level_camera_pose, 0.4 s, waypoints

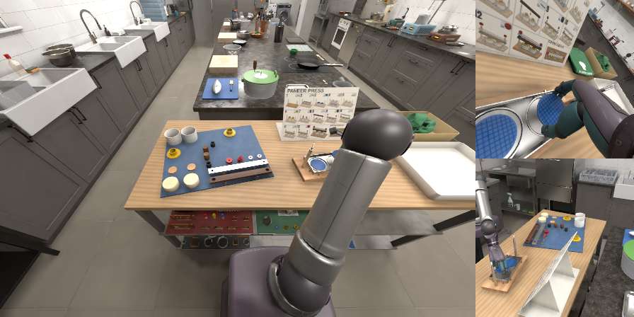R 519 583 547, 0 100 0, 60 -1 80, 68, tips 16 5 124, 24 88 125, 6 88 125, -10 43 56, -22 42 51. Base. Head 0 48. Camera 1511, 0 74 67, 100 0 0
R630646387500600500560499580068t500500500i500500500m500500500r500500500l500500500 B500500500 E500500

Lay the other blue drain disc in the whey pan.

R630648386498600499560502580053t500519499i499490500m500490499l501499501
